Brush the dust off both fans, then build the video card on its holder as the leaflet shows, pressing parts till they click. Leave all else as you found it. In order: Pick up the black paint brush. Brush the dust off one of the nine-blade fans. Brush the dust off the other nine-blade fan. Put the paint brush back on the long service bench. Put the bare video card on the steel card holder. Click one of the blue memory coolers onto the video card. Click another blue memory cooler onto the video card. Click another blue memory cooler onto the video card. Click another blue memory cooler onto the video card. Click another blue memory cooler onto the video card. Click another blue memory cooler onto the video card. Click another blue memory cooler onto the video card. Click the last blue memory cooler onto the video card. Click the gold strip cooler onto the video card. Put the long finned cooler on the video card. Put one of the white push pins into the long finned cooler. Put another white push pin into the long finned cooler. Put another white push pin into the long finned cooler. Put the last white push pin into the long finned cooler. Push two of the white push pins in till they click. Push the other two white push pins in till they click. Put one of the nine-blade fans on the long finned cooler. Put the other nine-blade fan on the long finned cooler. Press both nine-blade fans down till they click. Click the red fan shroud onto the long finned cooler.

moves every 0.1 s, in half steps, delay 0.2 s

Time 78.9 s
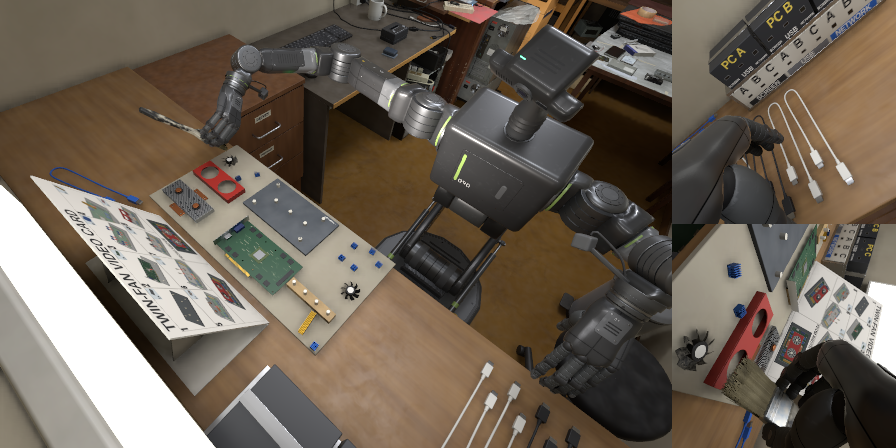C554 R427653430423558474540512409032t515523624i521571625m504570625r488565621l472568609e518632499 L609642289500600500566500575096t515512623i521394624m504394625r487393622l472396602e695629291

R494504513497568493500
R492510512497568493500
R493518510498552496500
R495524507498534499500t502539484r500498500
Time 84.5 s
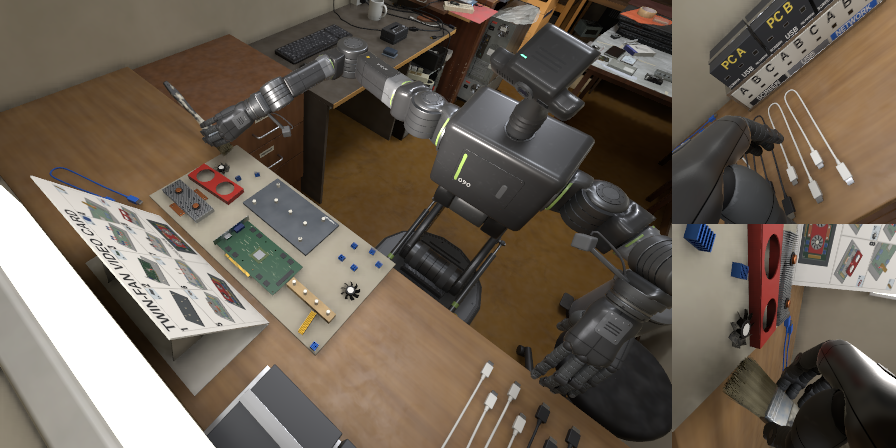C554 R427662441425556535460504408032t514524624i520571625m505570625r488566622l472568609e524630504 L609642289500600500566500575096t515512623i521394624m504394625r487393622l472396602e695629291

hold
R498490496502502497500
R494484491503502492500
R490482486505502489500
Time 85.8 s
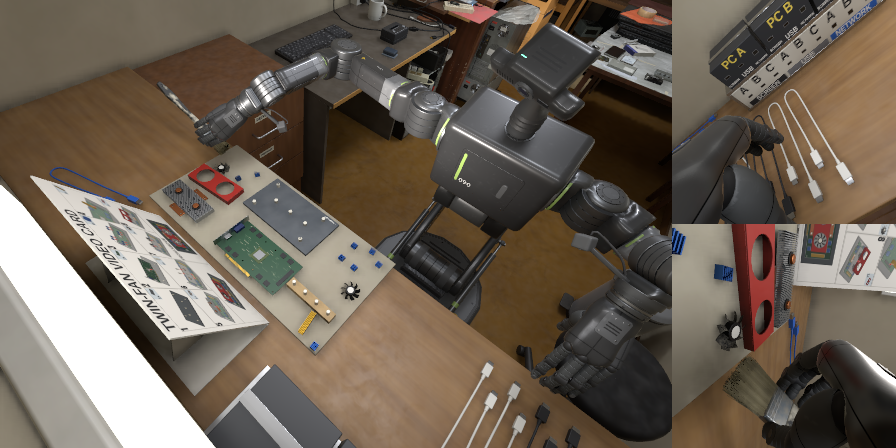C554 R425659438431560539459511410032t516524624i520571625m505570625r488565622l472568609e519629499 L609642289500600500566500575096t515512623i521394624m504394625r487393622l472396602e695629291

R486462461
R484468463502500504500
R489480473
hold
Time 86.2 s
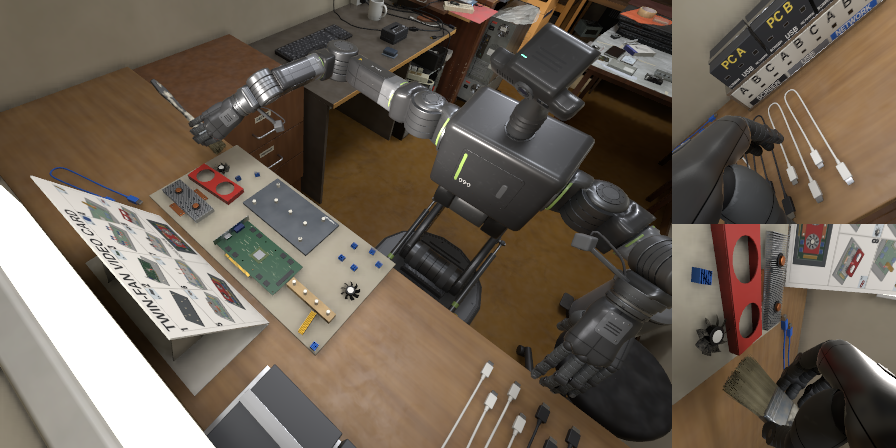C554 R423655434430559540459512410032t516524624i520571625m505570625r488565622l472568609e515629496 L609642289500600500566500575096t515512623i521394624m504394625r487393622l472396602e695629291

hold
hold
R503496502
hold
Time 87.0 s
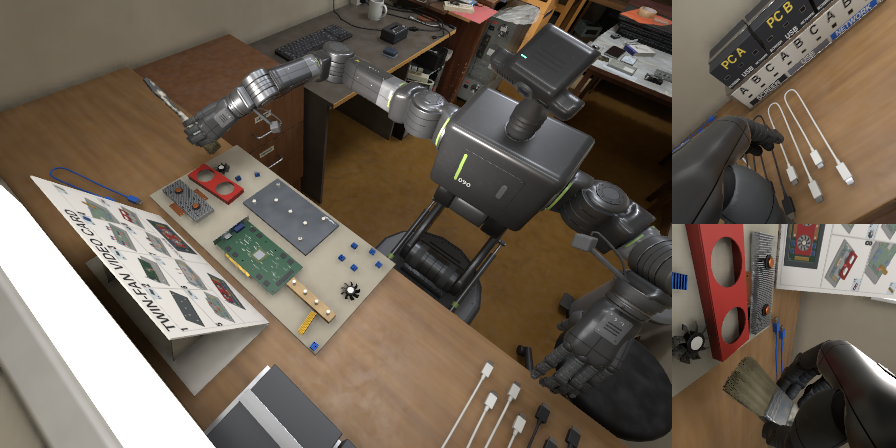C554 R421652431429558540459512410032t516524624i520571625m505570625r488565622l472568609e512629493 L609642289500600500566500575096t515512623i521394624m504394625r487393622l472396602e695629291

R507502500500514500500
R513506502499528502500
R517510500496542502500
R518510502496550502500
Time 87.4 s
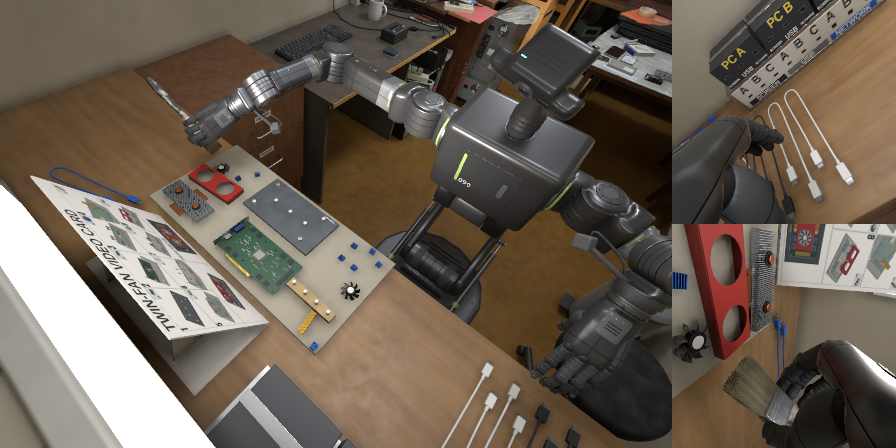C554 R422653431432558544453512412032t516524624i520571625m505570625r488565622l472568609e512629493 L609642289500600500566500575096t515512623i521394624m504394625r487393622l472396602e695629291

R520512502498552503500
R519512504498554503500
R521514505498554503500
R519512504498554506500
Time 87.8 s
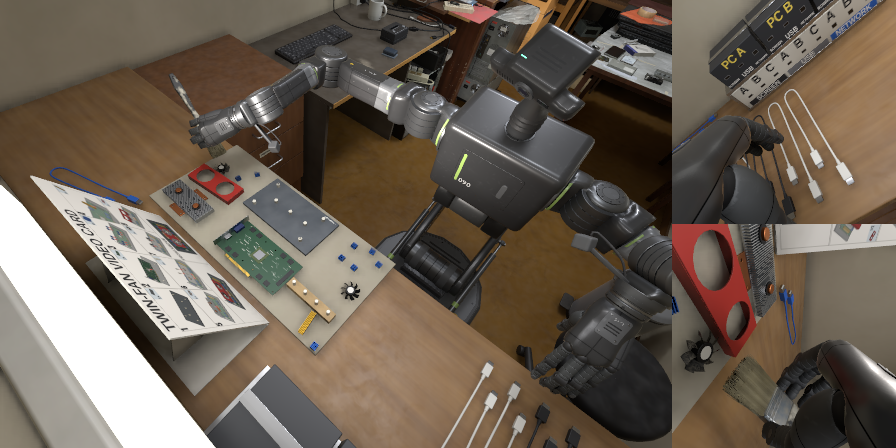C554 R426656433449559563427509432032t516524624i520571625m505570625r488565622l472568609e507629487 L609642289500600500566500575096t515512623i521394624m504394625r487393622l472396602e695629291

R519512504499552504500
R518512505499554504500t501539484i500478493r500496499
R519512508499554504500
R517514507499550504500
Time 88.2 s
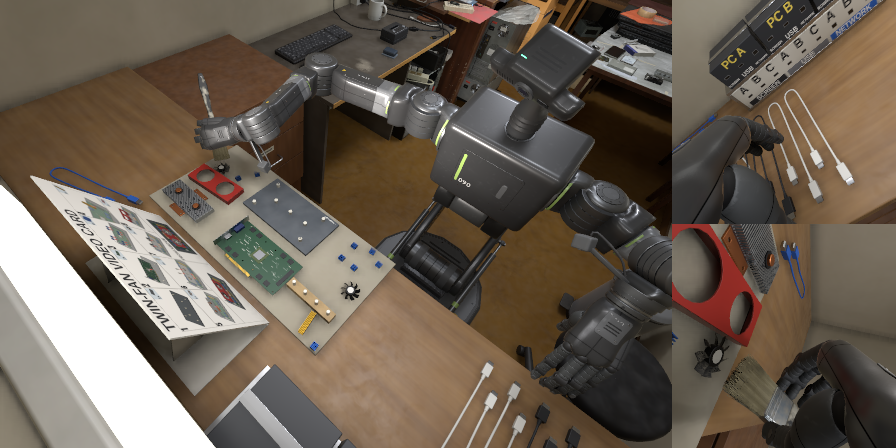C554 R430659434470559575409506459032t516524624i520571625m505570625r488565622l472568609e501630478 L609642289500600500566500575096t515512623i521394624m504394625r487393622l472396602e695629291

R514522505501538503500
R511528505502524501500
R513532516500512500500
R512532525500504500500
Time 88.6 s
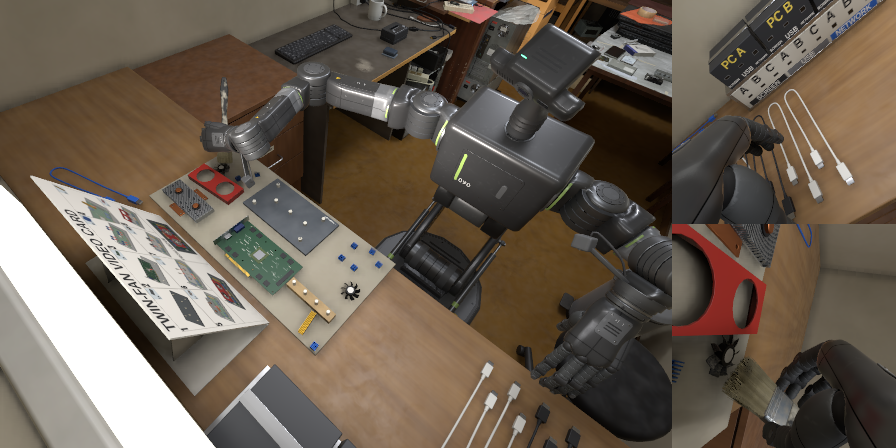C554 R434663435496559581400503494032t515524624i521571625m505570625r487565622l472568609e496632468 L609642289500600500566500575096t515512623i521394624m504394625r487393622l472396602e695629291

R490518522e503496509
R472504512
R497498501
R534502497
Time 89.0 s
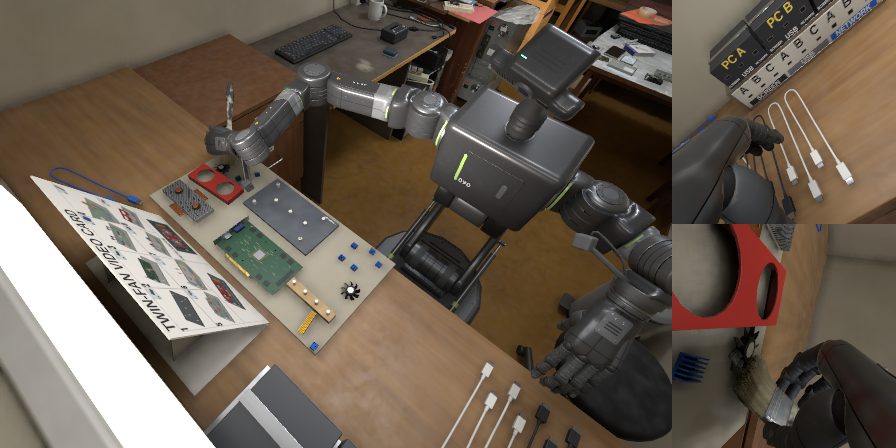C554 R434669439499558581400503497032t515524624i521571625m505570625r487565622l472568609e497633469 L609642289500600500566500575096t515512623i521394624m504394625r487393622l472396602e695629291

R514498500
R475494505
R490496500
R528500498
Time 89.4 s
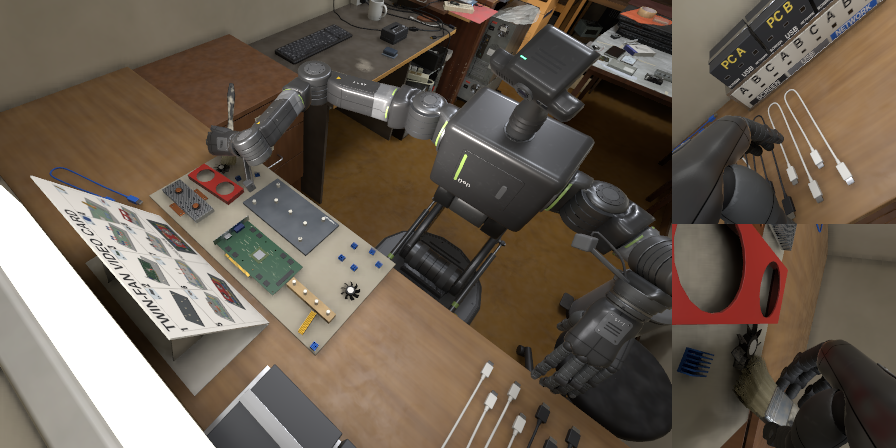C554 R435669439499558581400503497032t515523624i521571625m505570625r487565622l472568609e497633470 L609642289500600500566500575096t515512623i521394624m504394625r487393622l472396602e695629291

R513498499t503536487i500480494m499484494r500497499
R475494505t503537486
R492496502t504539484i499479493
R527500499
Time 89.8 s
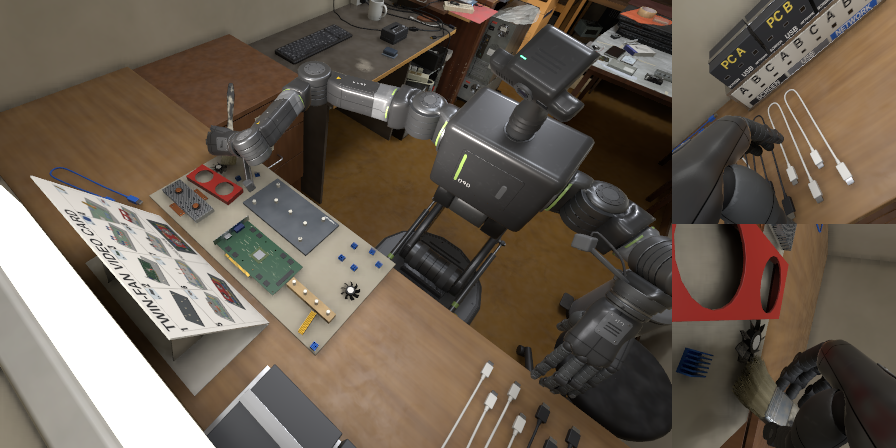C554 R436669439499558581400503497032t515523624i521571625m505570625r487565622l472568609e497633470 L609642289500600500566500575096t515512623i521394624m504394625r487393622l472396602e695629291

R513498499
R476494503
R493498500
R527502499
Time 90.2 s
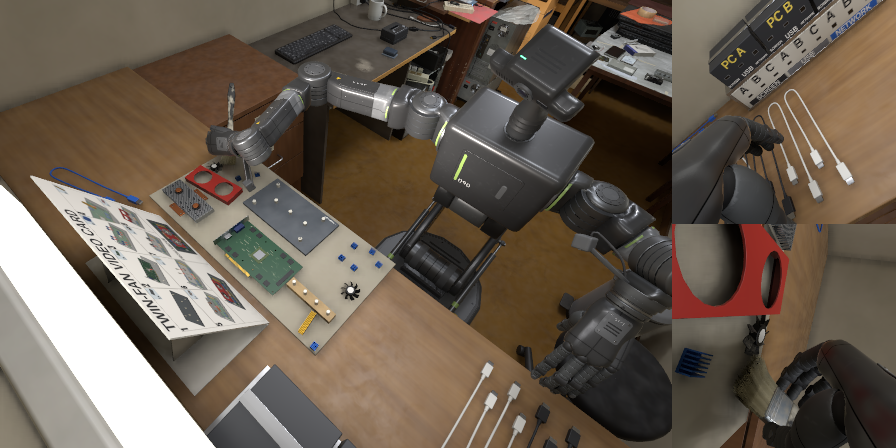C554 R434669439499558581400503497032t515523624i521571625m503570625r487565622l472568609e497633470 L609642289500600500566500575096t515512623i521394624m504394625r487393622l472396602e695629291

R512498501
R476492503
R493496500
R530502499
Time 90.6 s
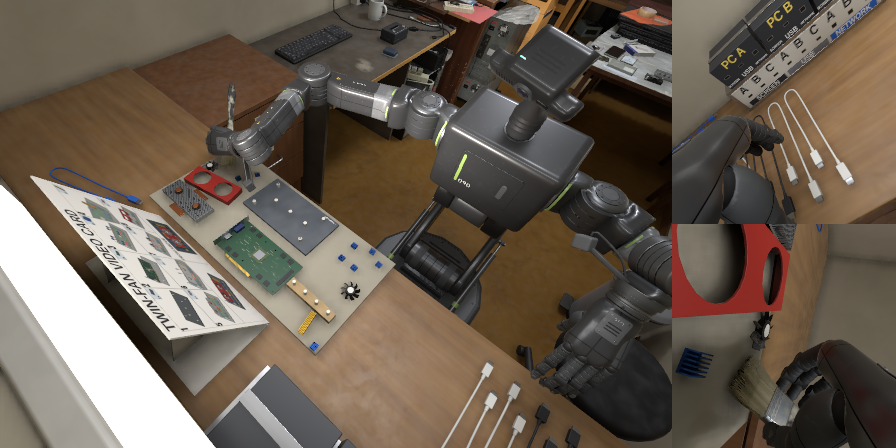C554 R434669439499558581400503497032t515523624i521571625m503570625r487565622l472568609e497633470 L609642289500600500566500575096t515512623i521394624m504394625r487393622l472396602e695629291

R512498501
R475494505
R490496500
R528500498e505492511
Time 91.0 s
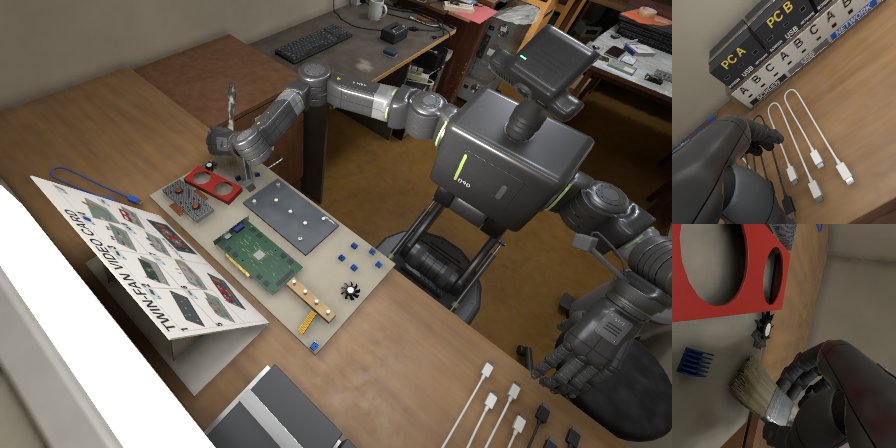C554 R434669439499558581400503497032t515523624i521571625m503570625r487565622l472568609e497634470 L609642289500600500566500575096t515512623i521394624m504394625r487393622l472396602e695629291

R514498500
R478494504
R492498502
R528500498
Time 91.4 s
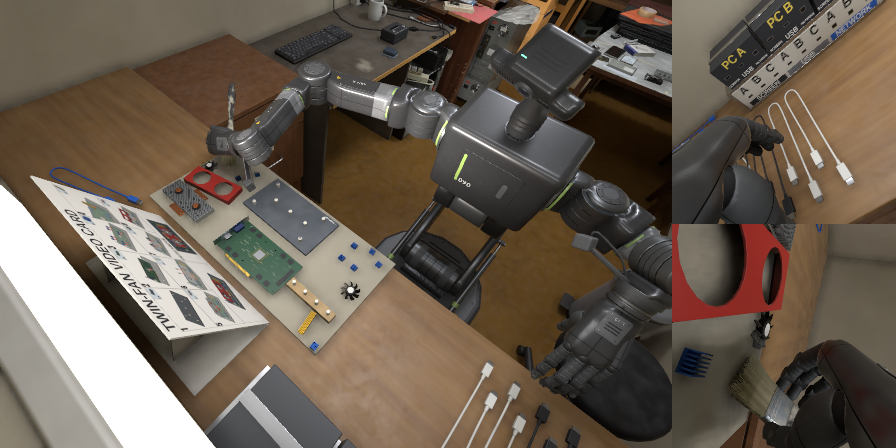C554 R435669439499558581400503497032t515523624i521571625m503570625r487565621l472568609e497633470 L609642289500600500566500575096t515512623i521394624m504394625r487393622l472396602e695628291

R517498500
R484492501
R482480488
R503472475
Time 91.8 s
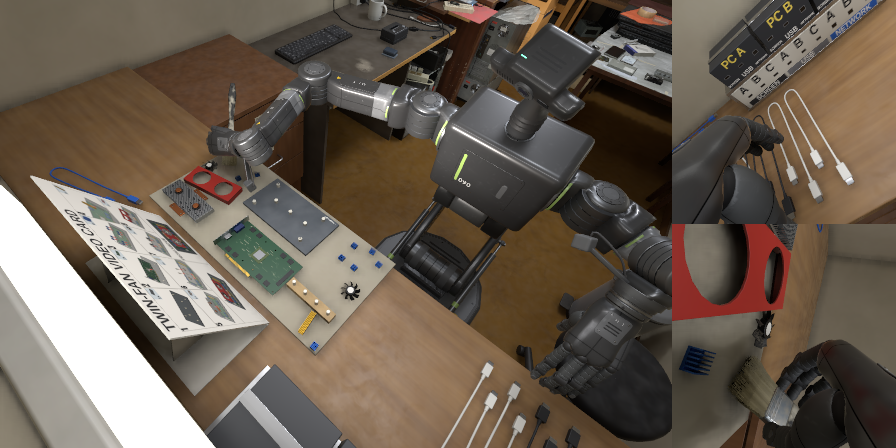C554 R436669439499558581400503497032t515523624i521571625m503570625r487565621l472568609e497633470 L609642289500600500566500575096t515512623i521394624m504394625r487393622l472396602e695629291

R512476479
Rt502536486i500480494m501485494
Rt500529491i500484496m501487495r501499500
Rt500528491i500485496
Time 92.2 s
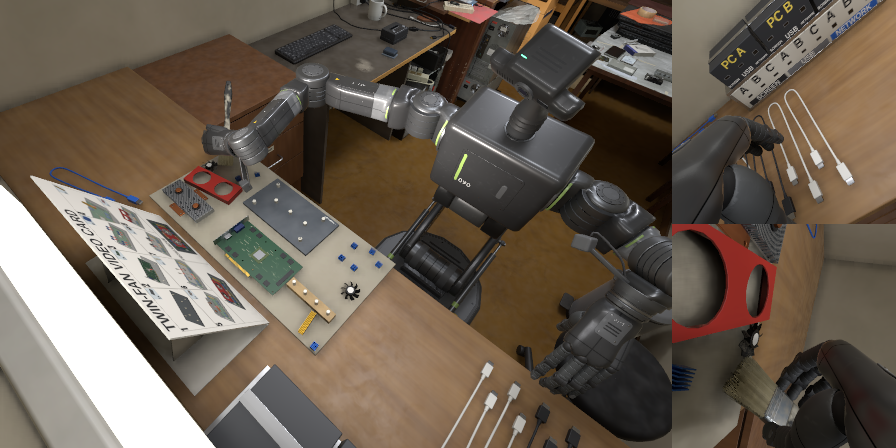C554 R434665436499558581400503497032t515523624i521571625m503570625r487565621l472568609e496632467 L609642289500600500566500575096t515512623i521394624m504394625r487393622l472396602e695629291

hold
hold
hold
R501498498
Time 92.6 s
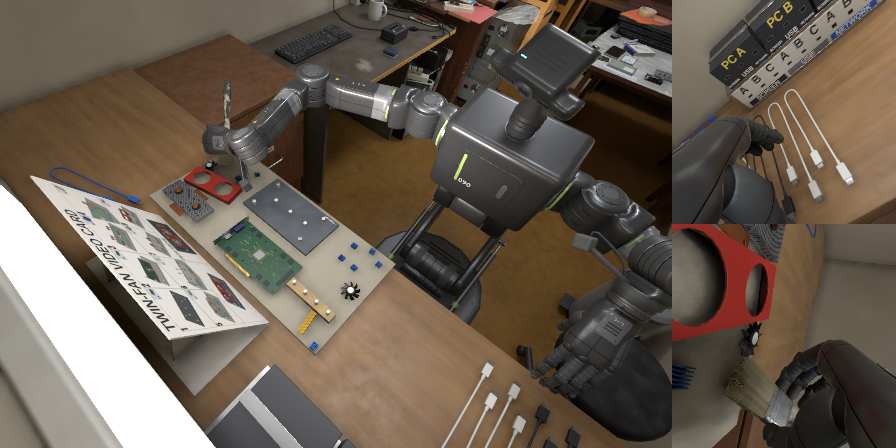C554 R434665436499558581400503497033t514523624i522571625m504570625r487565622l472568609e496632467 L609642289500600500566500575096t515512623i521394624m504394625r487393622l472396602e695629291

hold
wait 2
R499486502499502497500
R496476502499504494500
R486476503499510484500t502529491
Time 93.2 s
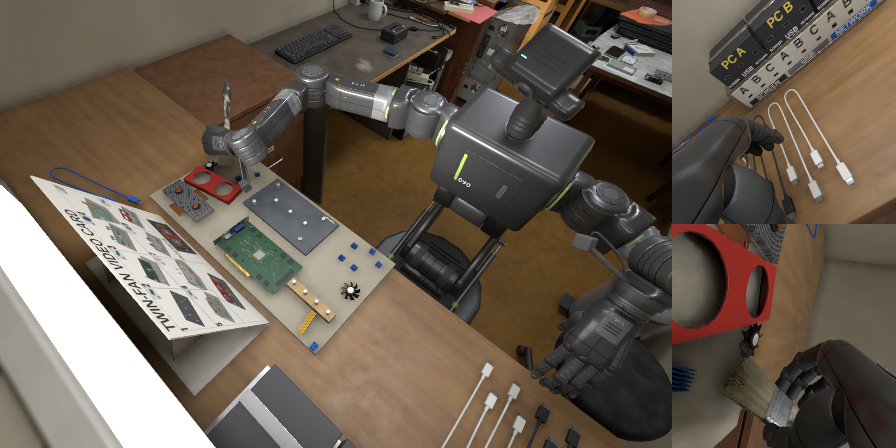C554 R434665435499558581400503497033t514523624i522571625m504570625r487565622l472568609e496633466 L609642289500600500566500575096t515512623i521394624m504394625r487393622l472396602e695629291

R477486501497516476500
R477494501495518475500t502531490i499484496
R484496501498514479500t503535488i499482495m501486495r500498499
R493496503498508489500t504538485i499480494m501484494r500497499
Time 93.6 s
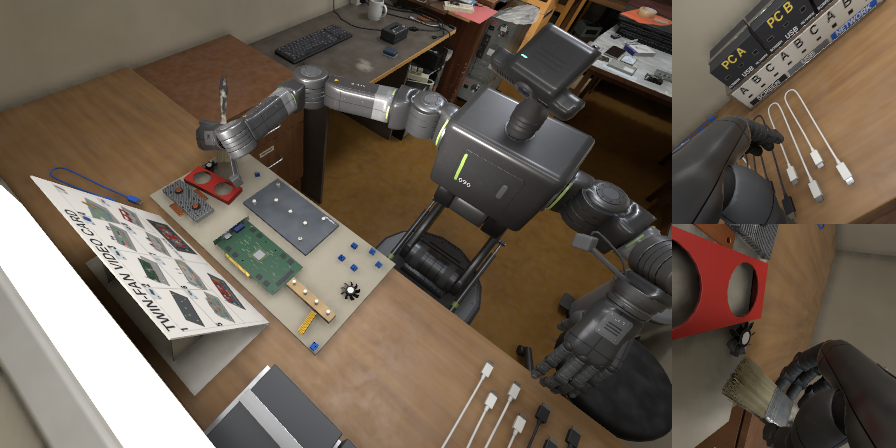C554 R432662436510559580401513503033t515523624i522571625m504570625r487565622l472568609e494632462 L609642289500600500566500575096t515512623i521394624m504394625r487393622l472396602e695629291

Rt503531490i499484496m500486495r500498499
Rt502528491i499485496m500487495
hold
hold
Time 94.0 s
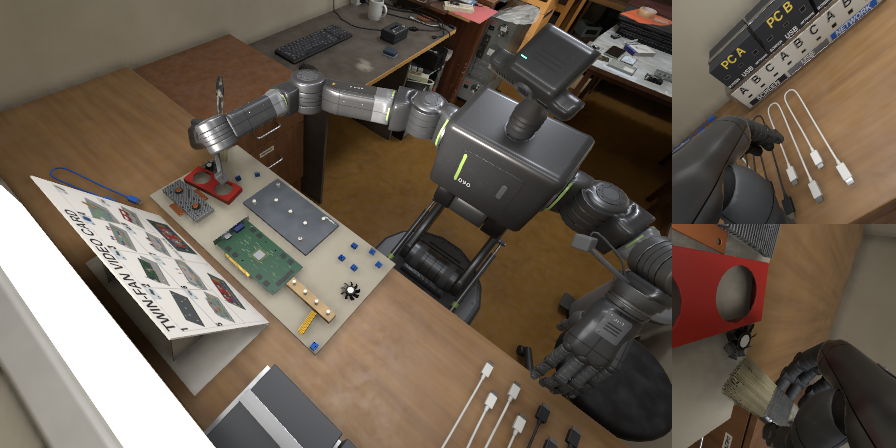C554 R430662436522559578403523510032t515523624i521571625m504570625r487565621l472568609e492631456 L609642289500600500566500575096t515512623i521394624m504394625r487393622l472396602e695629291

R506490499501500506500
R511482498502502511500
R517478497503502517500
R519482496502502518500
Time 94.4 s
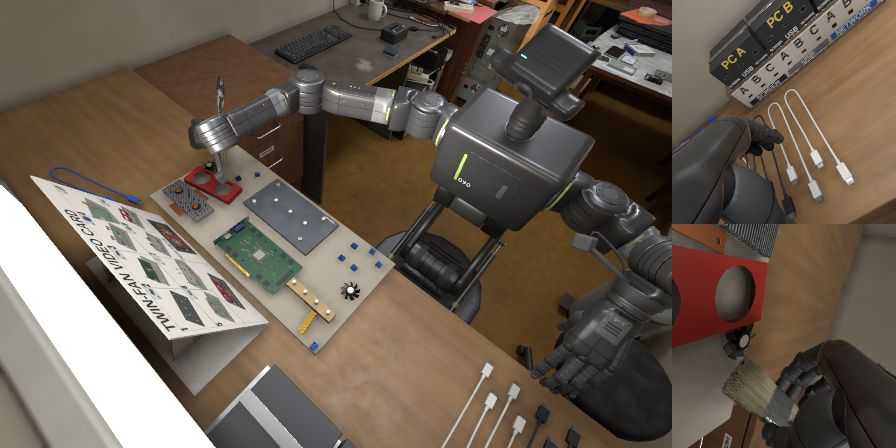C554 R430662436521559578403522510033t515523624i521571625m504570625r487565621l472568609e493631457 L609642289500600500566500575096t515512623i521394624m504394625r487393622l472396602e695629291

R514490497501502513500
R507496500
hold
hold
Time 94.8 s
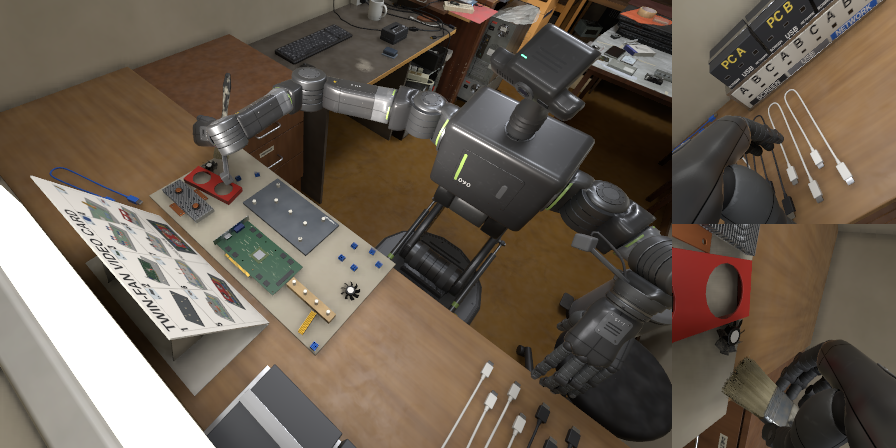C554 R433659435516560579401511511033t515523624i521571625m504570625r487565621l472568609e493631459 L609642289500600500566500575096t515512623i521394624m504394625r487393622l472396602e695629291

hold
R500480500500494500500
R495466497503482499500
R487466494503460502500
